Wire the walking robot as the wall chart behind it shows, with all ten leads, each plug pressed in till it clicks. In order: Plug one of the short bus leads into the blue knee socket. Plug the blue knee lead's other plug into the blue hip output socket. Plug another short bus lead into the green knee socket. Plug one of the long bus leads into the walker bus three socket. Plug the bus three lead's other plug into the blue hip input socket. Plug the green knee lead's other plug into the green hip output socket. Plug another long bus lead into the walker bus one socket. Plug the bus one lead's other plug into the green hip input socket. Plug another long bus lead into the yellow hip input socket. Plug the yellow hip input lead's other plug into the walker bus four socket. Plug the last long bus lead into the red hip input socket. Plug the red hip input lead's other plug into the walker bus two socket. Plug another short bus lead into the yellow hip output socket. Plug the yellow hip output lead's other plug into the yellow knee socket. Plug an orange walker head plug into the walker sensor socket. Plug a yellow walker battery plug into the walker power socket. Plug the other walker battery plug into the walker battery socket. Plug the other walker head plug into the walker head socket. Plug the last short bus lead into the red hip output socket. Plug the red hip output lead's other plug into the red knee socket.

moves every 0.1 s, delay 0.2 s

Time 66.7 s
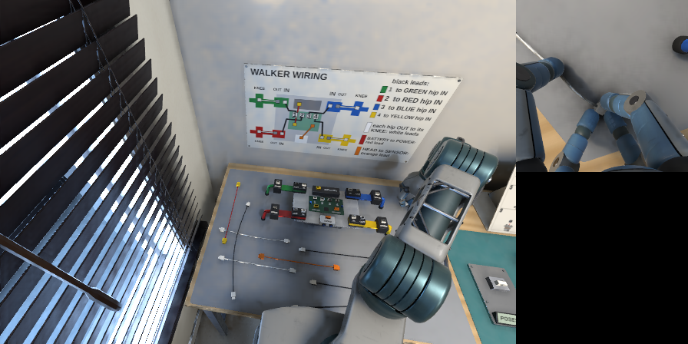C549 R645700383500600501481499598069t500429658i511500659m500518658r482500659e605598335

R499501499i498500498m500501499
Ri494500497m500499500
Ri491500496
Ri490500496m500497501
Ri491500497m500496501
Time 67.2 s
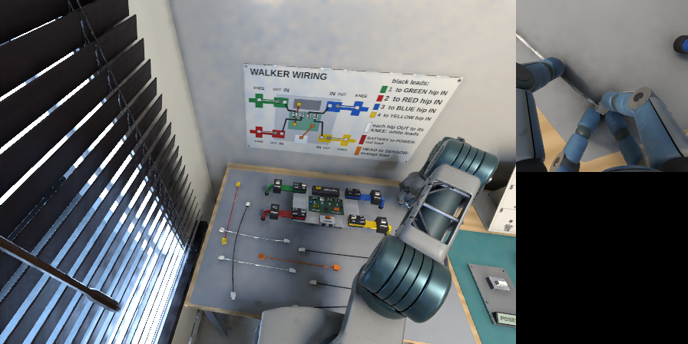C549 R645700383500600500481500598070t500429658i511500658m500519657r483500659e605597335

Ri492500498m500495501
Ri492500497m500496500
Ri491500497m500497499
Ri491500495m500499498
hold
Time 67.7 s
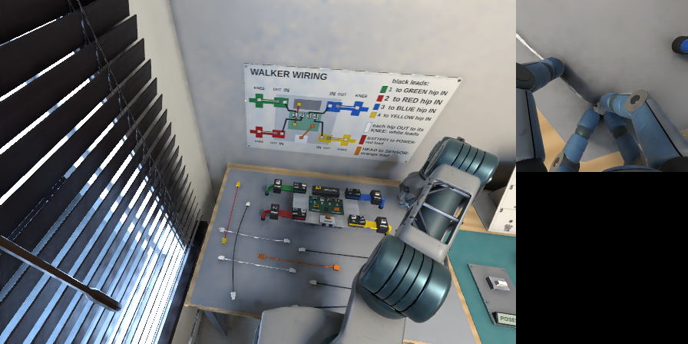C549 R645700383500600500481500598068t500429658i510500659m500517659r482500659e605597335

R501499500
R501496500i500500499m500501500
R501492500i500500498m500502499
R500487499i501500499
R500482500i499500498
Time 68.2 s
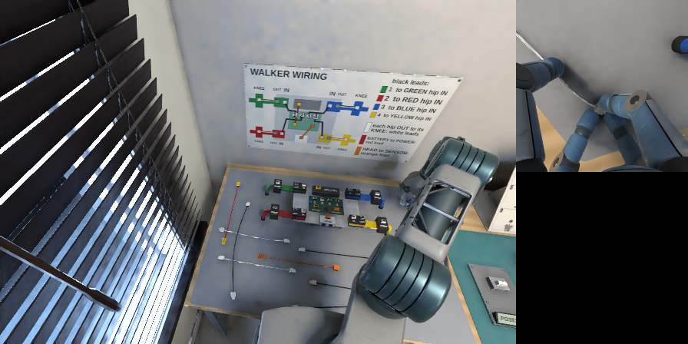C549 R645699383500600500481500598069t500429658i510500658m500518658r481500660e605596335

R500484500i497500498m500501500
R500491500i494500498m500500501r504500499
hold
hold
hold
